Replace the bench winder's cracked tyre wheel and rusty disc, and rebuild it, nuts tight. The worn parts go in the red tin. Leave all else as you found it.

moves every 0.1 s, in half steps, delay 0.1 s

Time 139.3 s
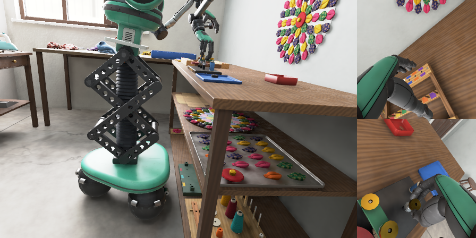C518 R537509547500600500553500415018t508530623i524561625m506564625r490541558l479541552e532430491 L550466648500600500400500491096t515512623i521394624m504394625r487393622l472396602e464473660

Rt513519494m499491496r499501499
Rt513526491i497488496m499488495r499501499
R503496501500508500500t514540481i496480492m499481491r500501500
R503498501500524500500t516550468i495473486m499475486r500501500
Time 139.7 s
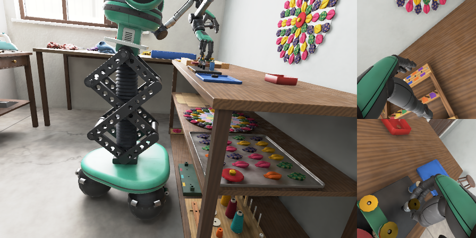C518 R536509547500600500551500414018t510530624i524562625m506564625r490542556l478542551e532430491 L550465647500600500400500491096t515512623i521394624m504394625r487393622l472396602e464473660

R503496501500526500500t517551467i495472486m499475486
R503496501500516500500t518551467i495472486m499473486
Rt519550468i494473487m499474486
Rt520547471i494475488m499475487
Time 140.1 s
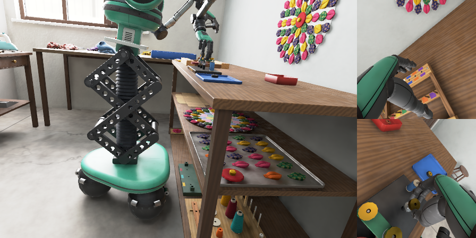C518 R536509547500600499539499408015t507531623i525560625m505563625r490543556l478542551e532432492 L550466647500600500400500491096t515512623i521394624m504394625r487393622l472396602e464473660

Rt520544476i495477490m500478489
R503496501502504499500t512524492i497488496m500488495
R503496501503510501500t499500500i500499500m499500500e499494503
R495498504500512504500i501499499m502500500e491462524
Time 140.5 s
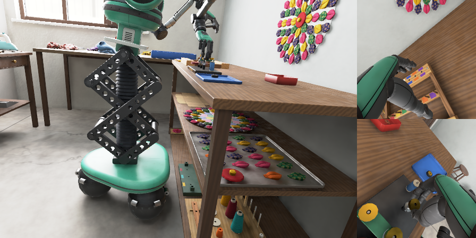C518 R536508547500600500538500407017t509530624i524561625m504563625r490543556l478542551e532432492 L550465647500600500400500491096t515512623i521394624m504394625r487393622l472396602e464473660

R485502511498510505500e462392564 Le500498500
R494500502501516502500t507504500m501499499r500498508l501498506e427346593
R504496498503516497500t508512498i498492498m501493497l501498508e434388568
R504496498t509525492i497485496m501488495r500499505l500499505
